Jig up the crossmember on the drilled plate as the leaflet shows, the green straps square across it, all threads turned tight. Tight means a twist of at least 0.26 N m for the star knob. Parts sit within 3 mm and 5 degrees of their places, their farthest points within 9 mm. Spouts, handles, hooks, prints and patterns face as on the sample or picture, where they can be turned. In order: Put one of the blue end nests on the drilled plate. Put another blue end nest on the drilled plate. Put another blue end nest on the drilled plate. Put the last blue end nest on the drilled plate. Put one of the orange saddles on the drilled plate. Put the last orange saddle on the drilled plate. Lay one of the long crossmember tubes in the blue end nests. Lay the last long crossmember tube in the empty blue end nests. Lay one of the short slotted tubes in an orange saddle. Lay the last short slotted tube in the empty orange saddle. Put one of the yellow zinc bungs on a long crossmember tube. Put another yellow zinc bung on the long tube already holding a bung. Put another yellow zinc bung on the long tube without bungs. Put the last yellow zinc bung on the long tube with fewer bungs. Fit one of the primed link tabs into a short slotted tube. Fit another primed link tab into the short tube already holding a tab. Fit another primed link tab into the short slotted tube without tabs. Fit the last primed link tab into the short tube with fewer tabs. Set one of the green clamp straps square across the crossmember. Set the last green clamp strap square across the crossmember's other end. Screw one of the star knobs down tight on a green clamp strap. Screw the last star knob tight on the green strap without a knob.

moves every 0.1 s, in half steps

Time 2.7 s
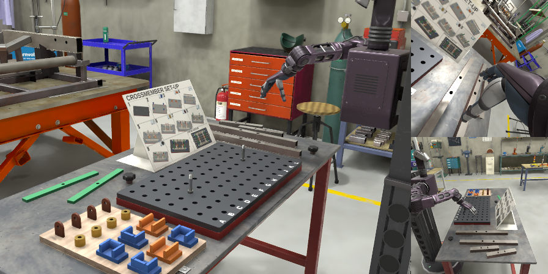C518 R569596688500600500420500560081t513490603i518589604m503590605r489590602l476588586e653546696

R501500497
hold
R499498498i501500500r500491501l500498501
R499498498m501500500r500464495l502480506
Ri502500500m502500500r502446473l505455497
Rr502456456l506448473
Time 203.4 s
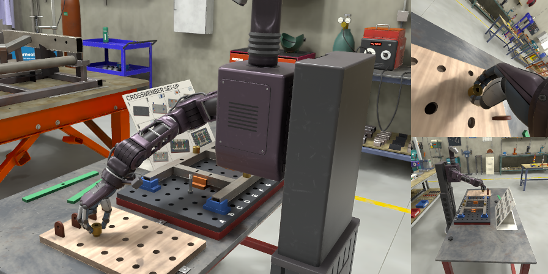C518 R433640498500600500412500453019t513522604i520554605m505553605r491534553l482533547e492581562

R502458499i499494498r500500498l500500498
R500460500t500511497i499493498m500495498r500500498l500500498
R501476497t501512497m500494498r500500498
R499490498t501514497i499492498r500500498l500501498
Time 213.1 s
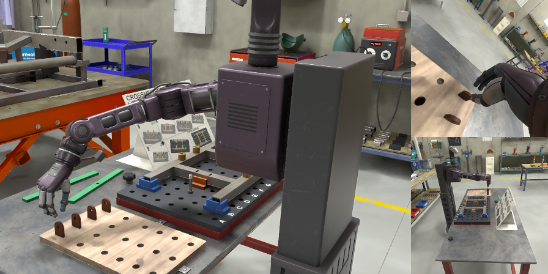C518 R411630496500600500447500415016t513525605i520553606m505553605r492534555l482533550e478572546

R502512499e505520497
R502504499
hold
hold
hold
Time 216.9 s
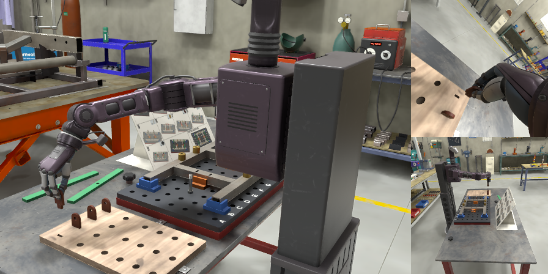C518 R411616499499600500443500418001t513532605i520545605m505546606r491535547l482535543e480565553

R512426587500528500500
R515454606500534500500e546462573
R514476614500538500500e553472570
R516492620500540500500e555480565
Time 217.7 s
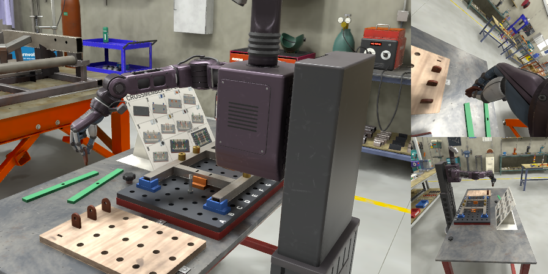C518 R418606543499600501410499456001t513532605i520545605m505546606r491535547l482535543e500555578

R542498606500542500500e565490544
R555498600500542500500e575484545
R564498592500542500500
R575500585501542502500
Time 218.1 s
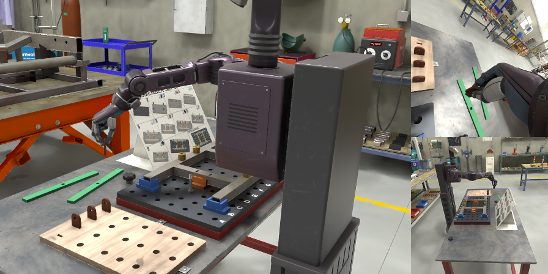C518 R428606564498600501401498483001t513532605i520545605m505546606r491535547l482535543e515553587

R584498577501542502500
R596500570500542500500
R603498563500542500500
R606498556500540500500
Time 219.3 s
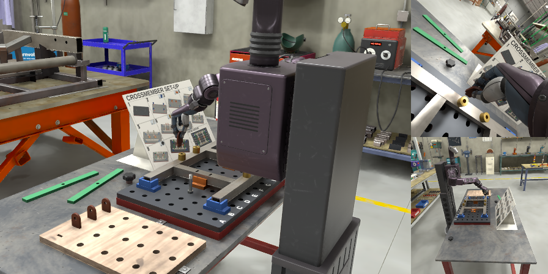C518 R481610597496600502416496554001t513532605i520545605m505546606r491535547l482535543e568554591

R503510501
R499500498
hold
hold
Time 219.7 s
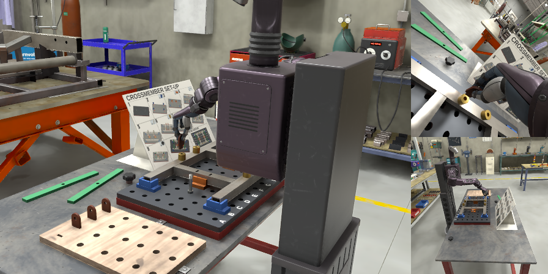C518 R481612597497600502416496555001t513532605i520545606m505546605r491536547l482535542e568555591

B497501500
B486504500
B471509500
B457514500
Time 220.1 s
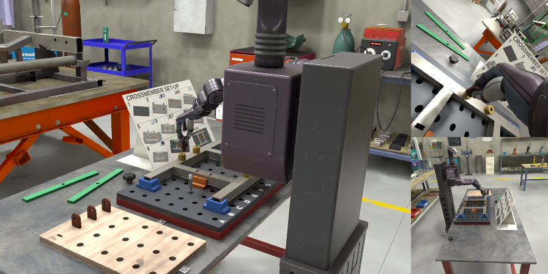C518 R486612591497600502416496555001t513532605i520545606m505546605r491536547l482535542e572554586

B449517500
B445518501
B448517501
B456514500
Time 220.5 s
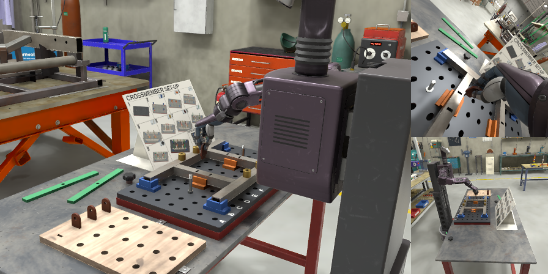C518 R500611574496600503416496555001t513532605i520545606m505546605r491536547l482535542e587554568

B467511500
B482506500
hold
hold
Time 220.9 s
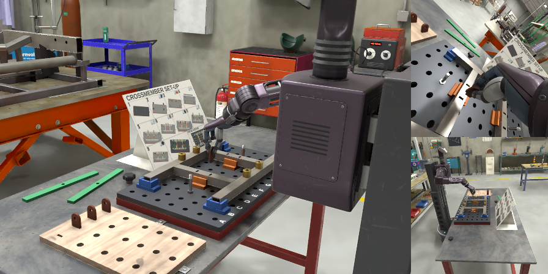C518 R506612567496600502416496555001t513532605i520545606m505546605r491536547l482535542e593555561

hold
hold
hold
hold
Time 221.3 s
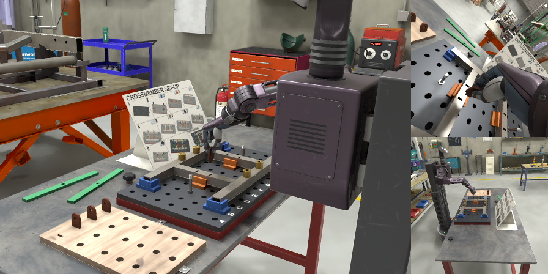C518 R506612567497600502416496555001t513532605i520545606m505546605r491536547l482535542e593554561

hold
hold
R501518497
R502534496
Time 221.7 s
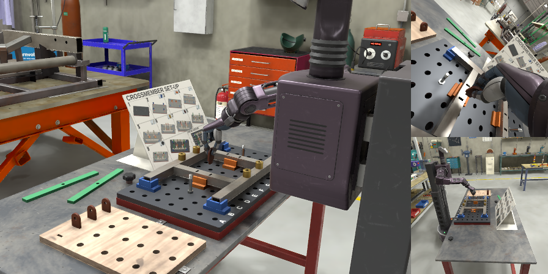C518 R506614567497600502416496555001t513532605i520545606m505546605r491536547l482535542e593555561

R503540498
R502532499
R502520499
R501510497
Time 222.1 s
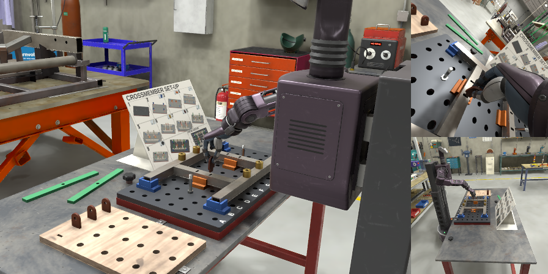C518 R507620567497600502416496555001t513532605i520545606m505546605r491536547l482535542e592557561

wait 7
R498500497
hold
hold
hold
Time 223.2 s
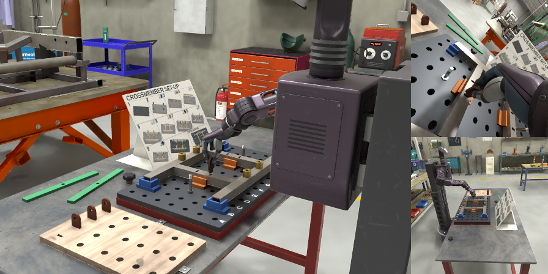C518 R507620567497600502416496555001t513532605i520545606m505546605r491536547l482535542e592557561

R496500498500500496500
R493502500500500493500
R493502500
R497502499
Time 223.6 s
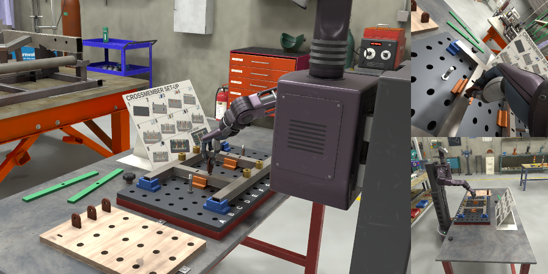C518 R506621567500600502416499555001t513532605i520545606m505546605r491536547l482535542e590557562

hold
R501500497
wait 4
R501500497
R501502497499500498500
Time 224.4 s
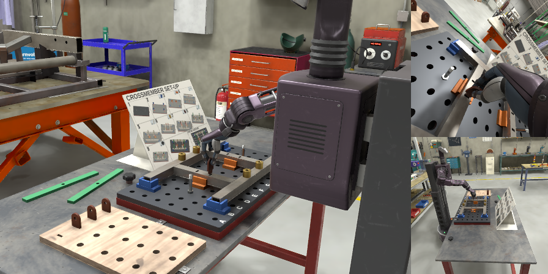C518 R506621567500600502416499555001t513532605i520545606m505546605r491536547l482535542e590557562

R501506497
R501512497
R501516497
R499518498
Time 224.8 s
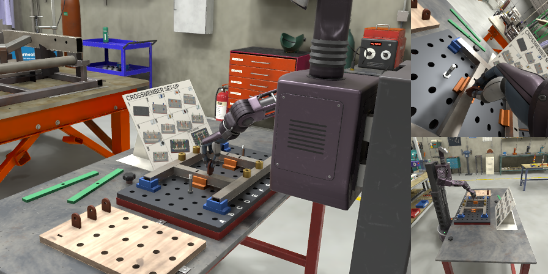C518 R506623567500600502416499555001t513532605i520545606m505546605r491536547l482535542e589558562

R499516498
R499510498
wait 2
Rt502511496i498494498m500495498
Rt501504499i499498499m500498499
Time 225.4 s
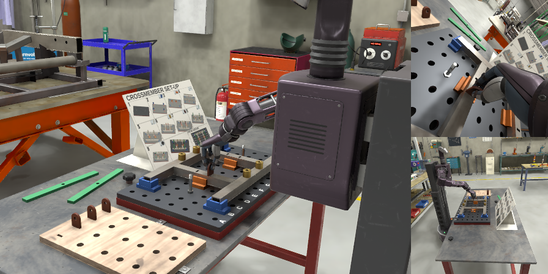C518 R506625567500600502416499555002t513532605i520546606m505546605r491536547l482535542e589558562

Rt500499500i500501500m500501500
Rt500497500i501503500m500503500
Rt500495500i500505500m500505500
Rt500495500i500506500m500506500r500499503l500498502
Rt500497500i500504500m500503500l500499504
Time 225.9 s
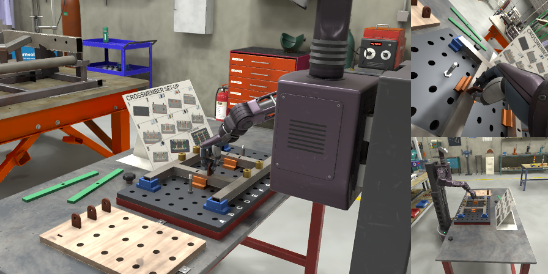C518 R506625567500600502416499555011t512527605i520550606m505551605r491536547l482534543e589558562

Rr500498506l500499503
R501496497t500499500i500502500m500501500l501499505
R501478497i500501500r500500503
R499456498r500500503
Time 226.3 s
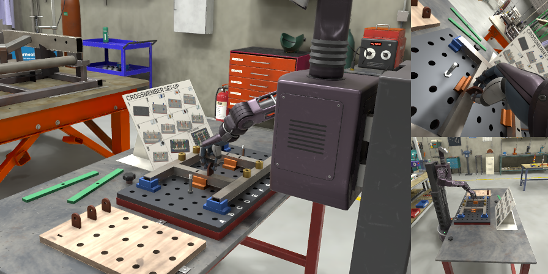C518 R506624567500600502416499555015t512525605i520553606m505553605r491534553l482532548e589558562

R499446498m500501500
R501450497l500500501
R501466497
hold
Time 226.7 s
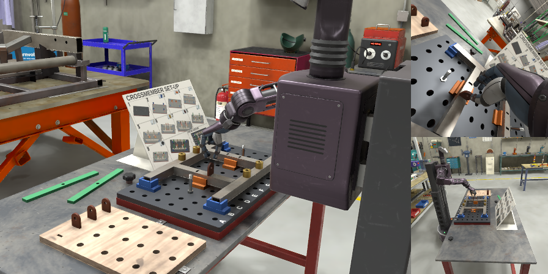C518 R506615567500600502416499555016t512525605i520553606m505554605r492534555l482532550e591556561

hold
hold
R499500498 B501500500
B510500500
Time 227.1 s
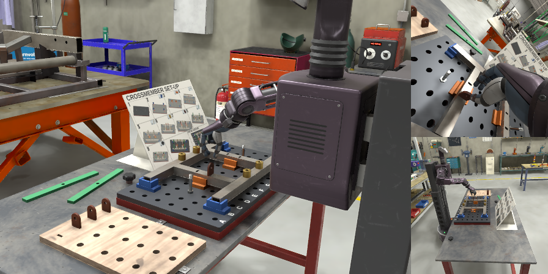C518 R506614567500600502416499555016t512525605i520553606m505554605r492534555l482532550e591555561

B524500500
B539500500
B547501500
B547501500
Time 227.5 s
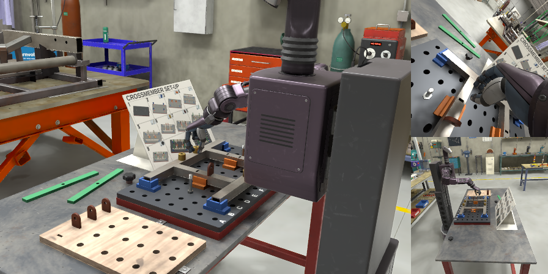C518 R491615576501600502416500555016t512525605i520553606m505554605r492534555l482532550e579556569

B537501500
B523500499
hold
hold
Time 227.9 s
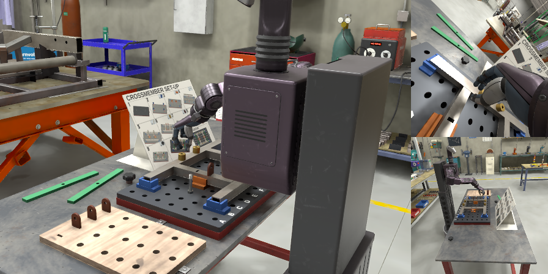C518 R485615580501600502416500555016t512525605i520553606m505554605r492534555l482532550e570555575

hold
hold
hold
hold
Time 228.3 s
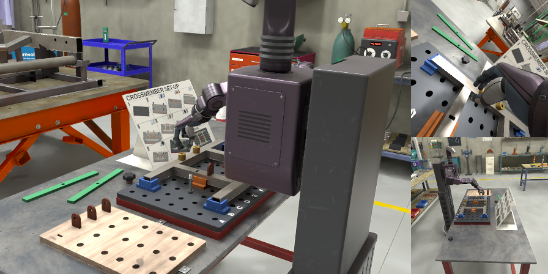C518 R485615580500600502416499555016t512525605i520553606m505554605r492534555l482532550e570556574

hold
hold
R481490496500496500500
R456484497500494500500
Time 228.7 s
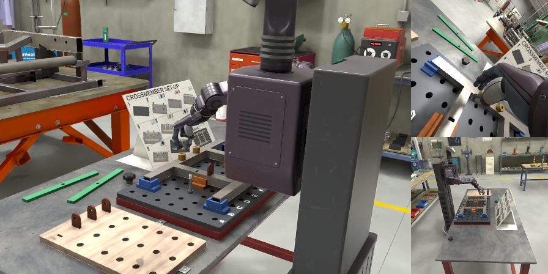C518 R483614580500600502415499553016t512525605i520553606m505554605r492534555l482532550e569555575

R422484497500488500500
R401488496500484500500
R384492495500480500500
R379496495500480500500
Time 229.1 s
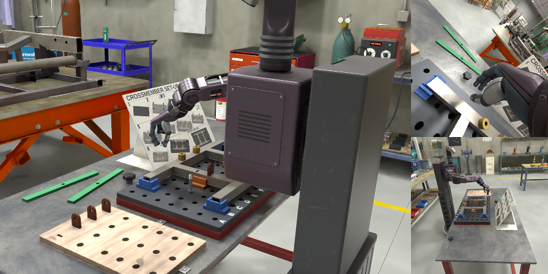C518 R466612580501600501411500546016t512525605i520553606m505554605r492534555l482532550e553556577

R378498494500480500500e390500493
R380498493501480502500e384498485
R380498490501480502500
R382498484501476502500
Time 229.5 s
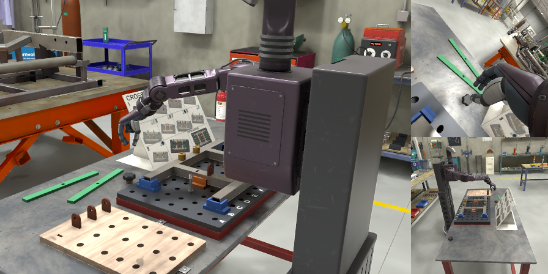C518 R439612578501600501405501531016t512525605i520553606m505554605r492534555l482532550e530556574

R388498471501470502500
R396498459501466502500
R414498445501462502500
R438500435500460500500
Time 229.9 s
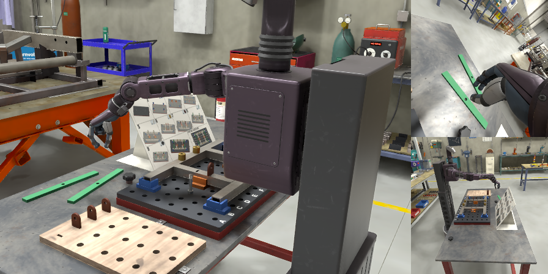C518 R420612570501600501400500507016t512525605i520553606m505554605r492534555l482532550e510559565

R462498427500458500500
R477498422501458502500
R491498418501458502500
R501498415500458500500e490502492
